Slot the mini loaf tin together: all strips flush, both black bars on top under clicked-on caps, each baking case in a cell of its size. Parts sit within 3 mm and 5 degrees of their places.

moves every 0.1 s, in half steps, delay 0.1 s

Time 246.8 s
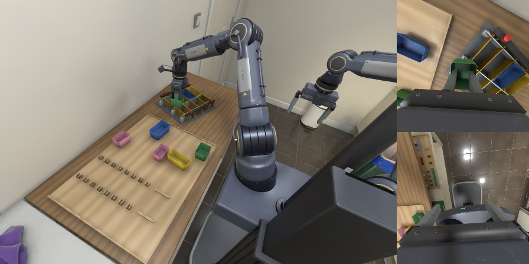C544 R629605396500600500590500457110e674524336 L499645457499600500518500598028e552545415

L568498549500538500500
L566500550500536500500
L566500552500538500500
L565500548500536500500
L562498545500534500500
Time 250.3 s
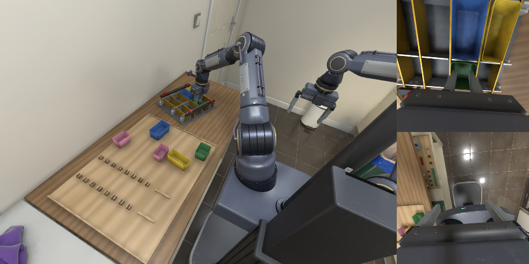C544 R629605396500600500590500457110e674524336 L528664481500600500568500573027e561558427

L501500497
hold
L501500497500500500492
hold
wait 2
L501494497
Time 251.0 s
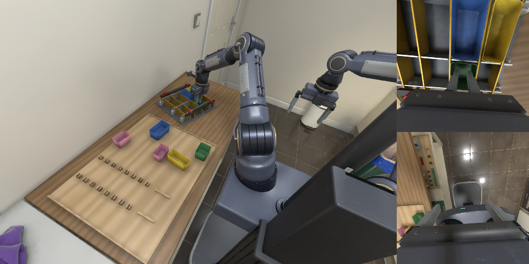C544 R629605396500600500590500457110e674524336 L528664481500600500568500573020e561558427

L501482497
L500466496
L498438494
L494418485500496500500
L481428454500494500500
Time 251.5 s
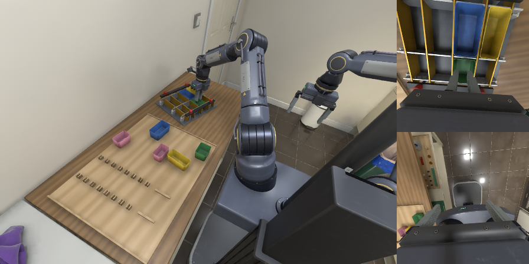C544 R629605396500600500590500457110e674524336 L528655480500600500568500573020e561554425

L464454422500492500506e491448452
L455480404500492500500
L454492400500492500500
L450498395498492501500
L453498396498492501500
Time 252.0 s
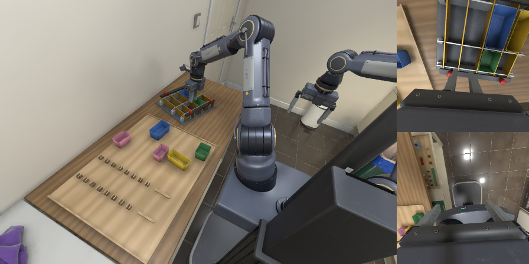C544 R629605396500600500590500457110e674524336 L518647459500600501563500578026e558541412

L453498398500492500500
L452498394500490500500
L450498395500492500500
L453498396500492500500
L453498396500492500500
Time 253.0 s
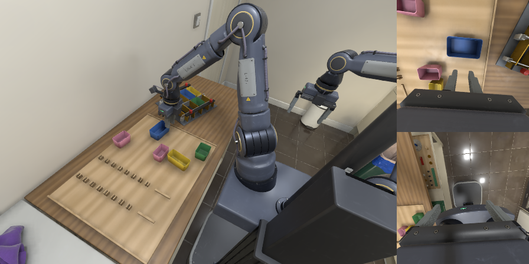C544 R629605396500600500590500457110e674524336 L492647405500600501550499586026e543531389

L456498405500492500500
L458498411498492501500
L470500432498494501500
L481500456
L490498480
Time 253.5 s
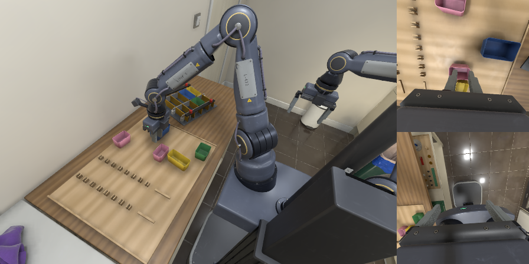C544 R629605396500600500590500457110e674524336 L482647384500600500545500589026e537532387

hold
hold
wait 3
L504500499
hold
hold
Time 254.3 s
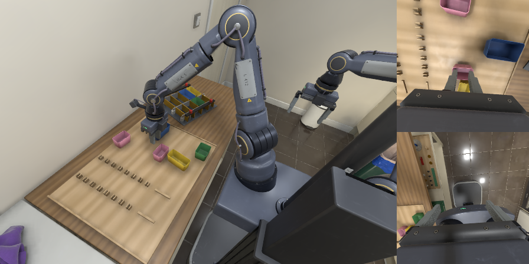C544 R629605396500600500590500457110e674524336 L481647382500600500545500589026e536533387

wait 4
L507506495
L512518493
L523534487
L529546485
L524552489
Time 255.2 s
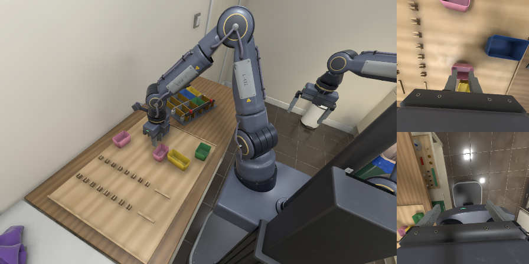C544 R629605396500600500590500457110e674524336 L484651381500600500545500589026e535534388

L514552493
L507540495e476526526
L503528497
L501512497
hold
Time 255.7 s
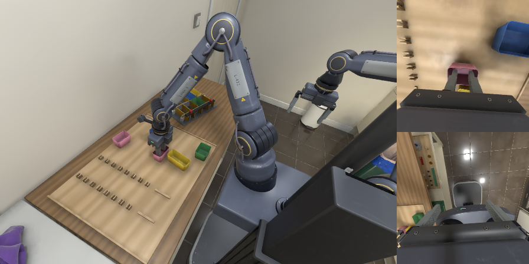C544 R629605396500600500590500457110e674524336 L487663380500600500545500589026e529540394

hold
hold
L502498499500500500517
hold
hold
hold
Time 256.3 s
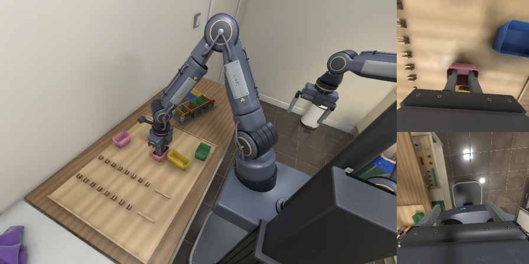C544 R629605396500600500590500457110e674524336 L487664380500600500545500589035e529540394

hold
hold
L501496497
L501484497
L499464498
L500434500
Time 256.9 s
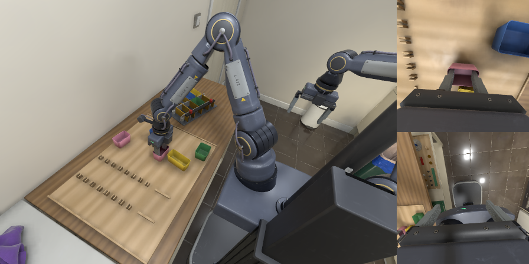C544 R629605396500600500590500457110e674524336 L487660380500600500545500589041e531538392

L504412505501494502500
L517420528500482500500
L530442557500470500500
L540470585500466500500
L546490600500464500500
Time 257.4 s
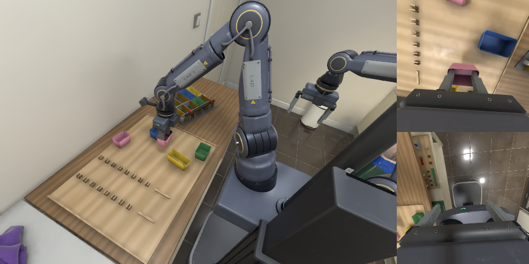C544 R629605396500600500590500457110e674524336 L492644391500600500529500596041e543527378

L550500605500464500500
L550500605502466499500
L553500606502466499500
L551500601502466499500
L551500603502466499500
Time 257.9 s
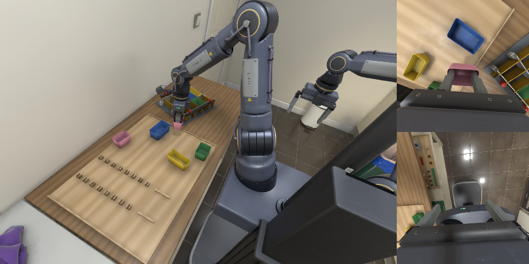C544 R629605396500600500590500457110e674524336 L504644416500600500501500600041e546527384

L549498603502466499500
L550498605500466500500
L552500604500466500500
L552500604502466499500
L549498601502466499500
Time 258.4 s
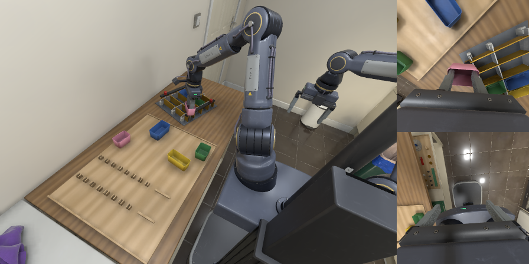C544 R629605396500600500590500457110e674524336 L518645447500600500468500595041e559535405

L549498601502466499500
L549500601503466501500
L550500605503466501500
L549500603500466500500
L545500596500468500500
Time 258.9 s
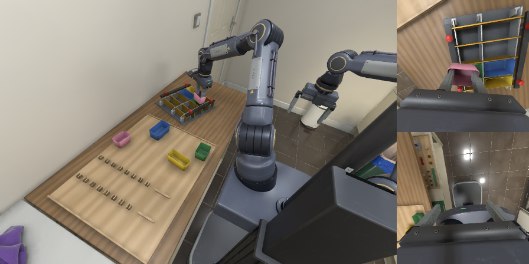C544 R629605396500600500590500457110e674524336 L529645472500600500443500582041e569544417

L542500589502470499500
L533498566502478499500
L522498543502486499500
L509498518
hold
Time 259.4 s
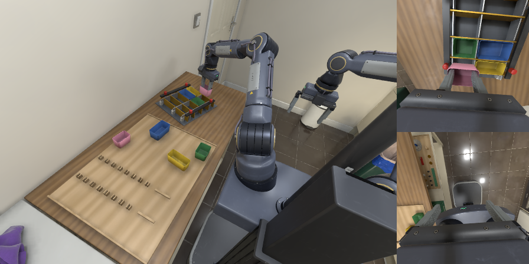C544 R629605396500600500590500457110e674524336 L538645491500600500427500569041e574557427

L501496497
hold
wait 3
L499496496
hold
hold
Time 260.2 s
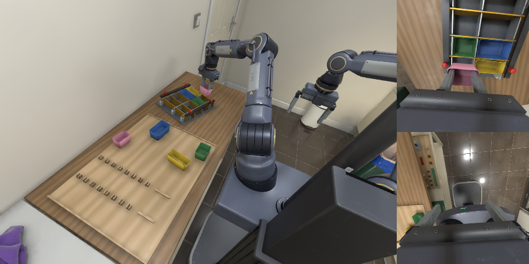C544 R629605396500600500590500457110e674524336 L538645491500600500427500569041e574557427

hold
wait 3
L501510497
L501524497e508518510
L500534496
L500536496
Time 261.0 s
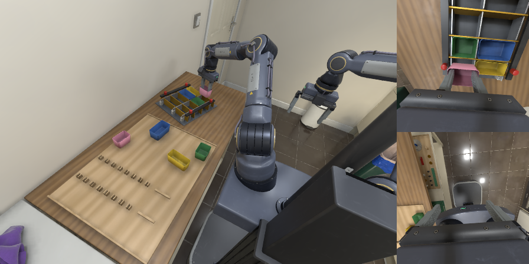C544 R629605396500600500590500457110e674524336 L538649491500600500427500569041e574558428

L499528496
L499520498
L501516497
L501520497
L501532497
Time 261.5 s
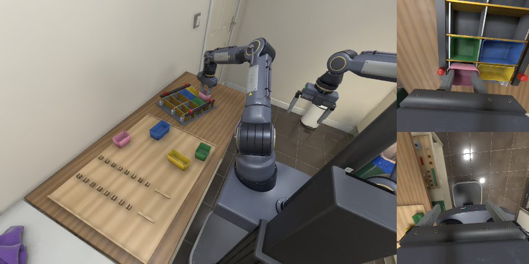C544 R629605396500600500590500457110e674524336 L537656491500600500427500569041e574562430

L501540497
L501534497
L499522498
L501510497
hold
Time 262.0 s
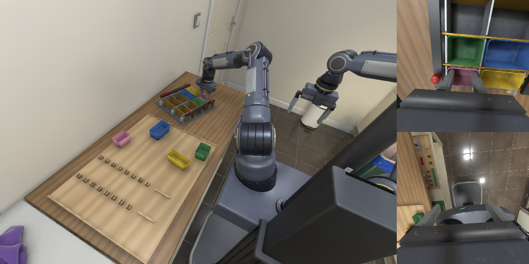C544 R629605396500600500590500457110e674524336 L537664491500600500427500569041e574566433

hold
L501498497500498500492
hold
L501498497500500500492
hold
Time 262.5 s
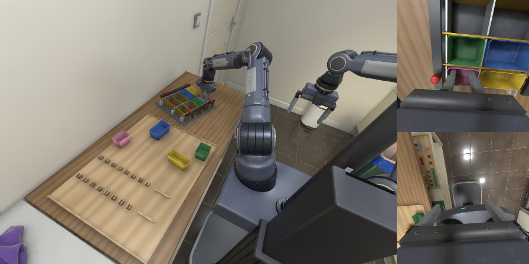C544 R629605396500600500590500457110e674524336 L538664491500600500427500568033e574567433

L499490498
L499476498
L500452496
L501426491
L491422471500498500500
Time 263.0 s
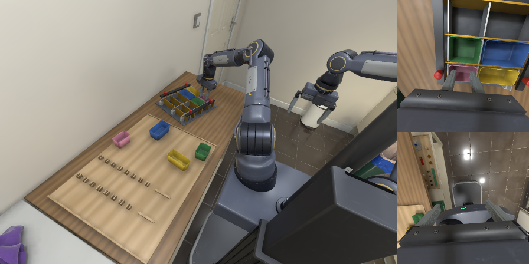C544 R629605396500600500590500457110e674524336 L537658491500600500427500568033e574564431

L479440437500496500500
L469468411500496500523
L464484398500496500500
L463494394500496500500
L463498394
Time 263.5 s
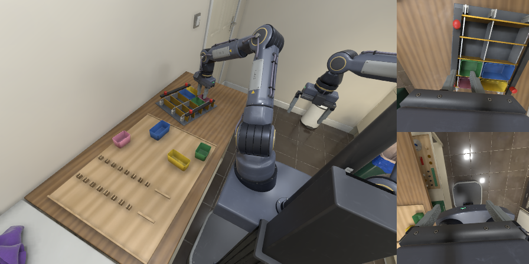C544 R629605396500600500590500457110e674524336 L530647469500600501425500566042e571546418

L464500392498496501500e484458457
L464498394e483464459
L463498396498496501500
L463498396500496500500
L464498394500496500500
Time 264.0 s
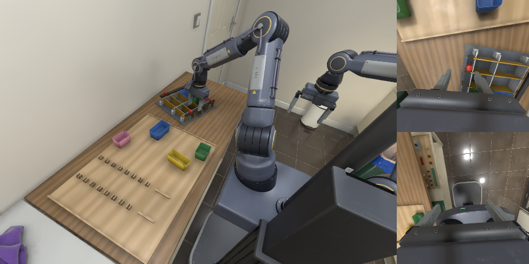C544 R629605396500600500590500457110e674524336 L521647445500600500423500564056e567537408

L466498393500496500500
L469498394498496501500
L471498393498496501500
L475498392500496500500
L476498389500496500500
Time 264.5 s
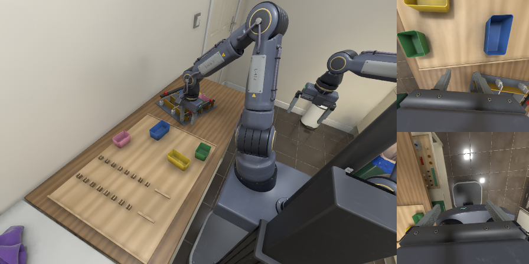C544 R629605396500600500590500457110e674524336 L512647417500600500421500561056e557529394

L477498393498496501500
L479498393498496501500
L481498392
L484498389500496500500
L485498392
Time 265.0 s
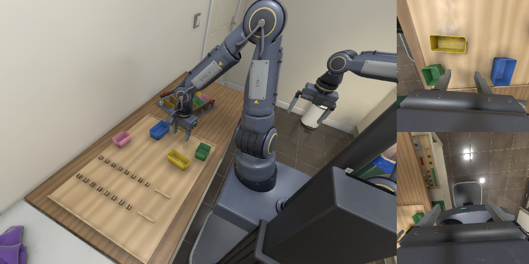C544 R629605396500600500590500457110e674524336 L507647389500600500419500559056e550525378

L485498397
L487498415498498501500
L492498439
L498498467
L500496487
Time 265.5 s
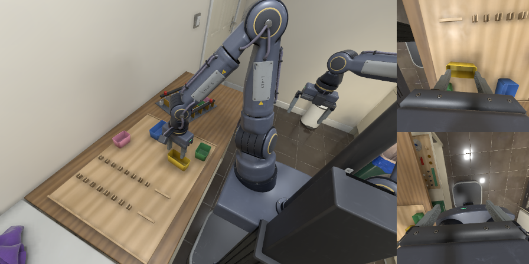C544 R629605396500600500590500457110e674524336 L504647367500600500418500557056e548525375

L500496496
hold
hold
hold
L502500499
hold
L502500499
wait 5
L503508503
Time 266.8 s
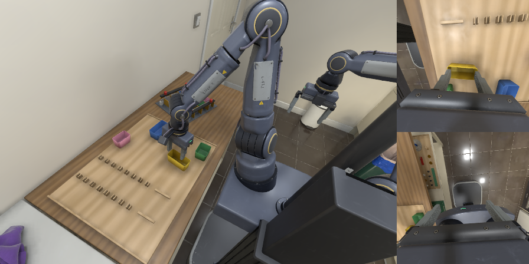C544 R629605396500600500590500457110e674524336 L504647367500600500418500557056e548525375

L507518508
L516534515500498500500
L519546523
L516552520
L507552512
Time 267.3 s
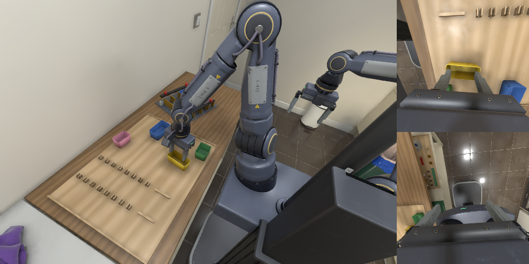C544 R629605396500600500590500457110e674524336 L507654370500600499417501556056e541525367

L504540505501500502500
L503528501
L503512497
hold
L501498497
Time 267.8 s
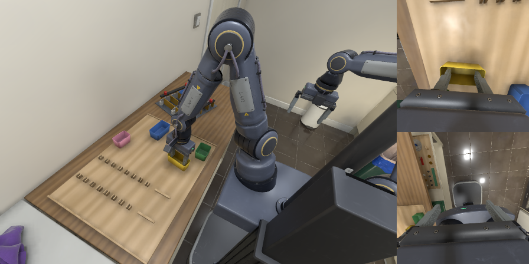C544 R629605396500600500590500457110e674524336 L508664372500600500417500556056e528530359

hold
hold
L501498497500500500517
hold
hold
hold
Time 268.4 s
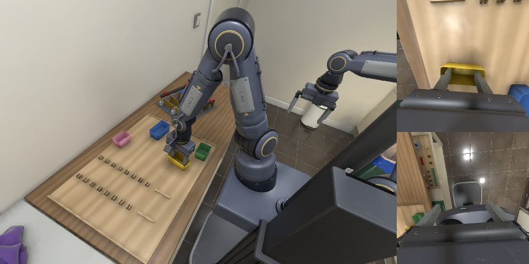C544 R629605396500600500590500457110e674524336 L508664372500600500417500556057e528530359

hold
hold
L502496499
L502486499
L501470497
L500452496
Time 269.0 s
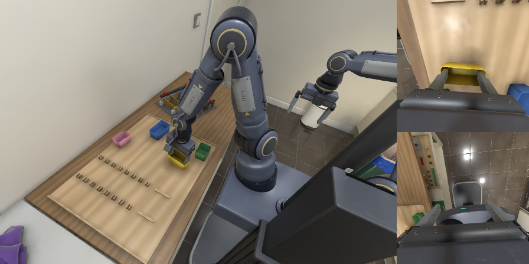C544 R629605396500600500590500457110e674524336 L508662372500600500417500556071e530530360

L503440497
L501438504e596482607
L496440534502502499500e588496604
L489442568502506499500
L488464588500506500500
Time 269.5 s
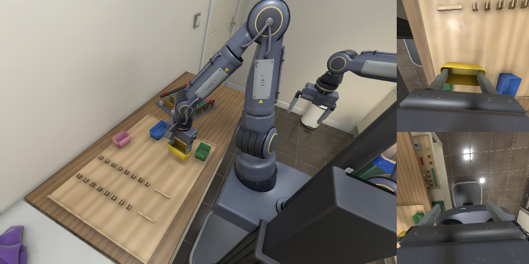C544 R629605396500600500590500457110e674524336 L507647377500600500418500557071e551525379

L486488599500504500500
L484500606502504499500
L482500607502504499500
L482500607503504501500
L484500611501504502500
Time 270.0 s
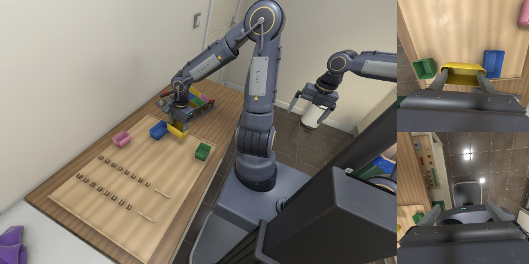C544 R629605396500600500590500457110e674524336 L502644404500600500420500561071e553527387

L486500610502506499500
L486500610502506499500
L485500608
L487500607502504499500
L485500608502506499500
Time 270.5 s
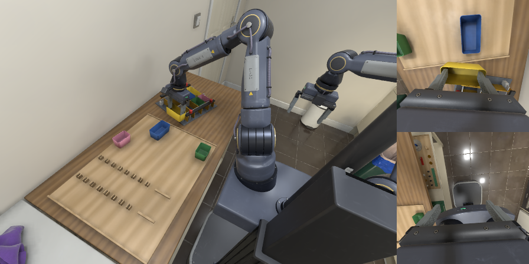C544 R629605396500600500590500457110e674524336 L498645436500600500423500564071e554539409

L484498606
L484498606501504502500
L484498606503504501500
L485500604503506501500
L487500590
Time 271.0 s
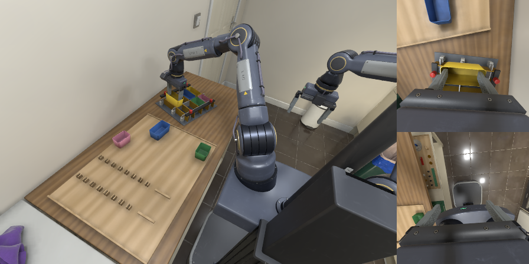C544 R629605396500600500590500457110e674524336 L494645462500600500426500567071e553551421

L490498566
L492498541500502500500
L496496518
hold
hold
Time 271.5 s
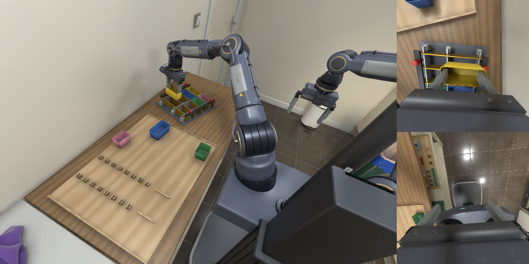C544 R629605396500600500590500457110e674524336 L491645475500600499427501568071e549562427

hold
hold
hold
hold
L500496496
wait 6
L501512497
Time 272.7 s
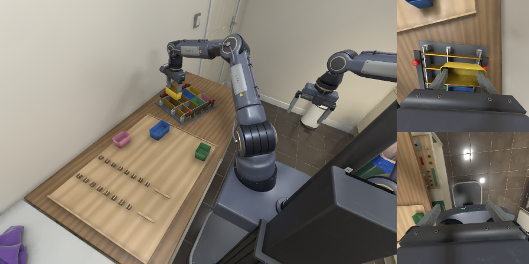C544 R629605396500600500590500457110e674524336 L491645475500600500427500568071e549561427

L501526497
L500536496
L499534496
L500526496
L501518497
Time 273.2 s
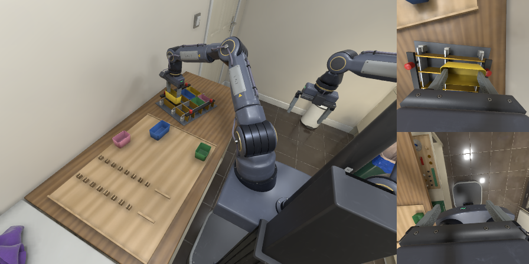C544 R629605396500600500590500457110e674524336 L491653475500600500427500568071e548564429

L502516499
L501520497
L501532497
L501540497
L499534498
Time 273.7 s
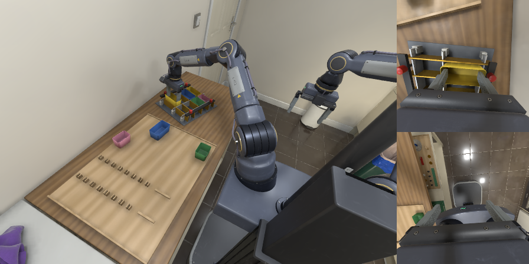C544 R629605396500600500590500457110e674524336 L492661475500600499427500568071e547569431

L499522498
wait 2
L501498497
hold
L501498497502500499492
hold
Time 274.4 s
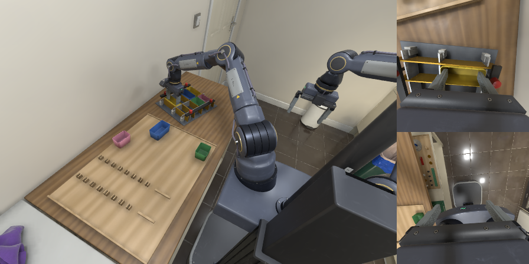C544 R629605396500600500590500457110e674524336 L491664475500600500427500568071e547570431

L501498497500500500492
hold
hold
hold
L501496497
L501484497
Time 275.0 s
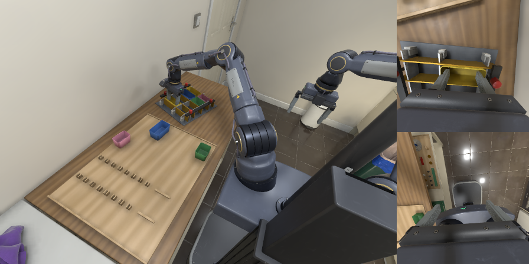C544 R629605396500600500590500457110e674524336 L491664475500600500427500568063e547570431

L501468497
L501444497500506500500
L500430496500512500500
L497438486500522500500
L495456474500532500493
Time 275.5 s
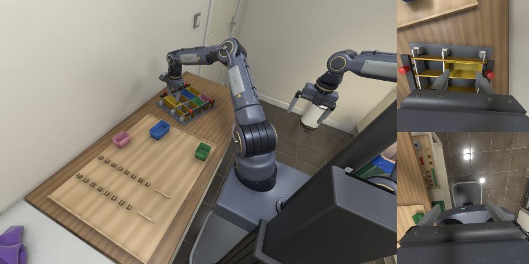C544 R629605396500600500590500457110e674524336 L491654475500600500430500571063e548565429

L491472459500538500500e499468479
L486482445500540500500e497466475
L483490438500540500500
L484494434500538500500
L484498434500538500500
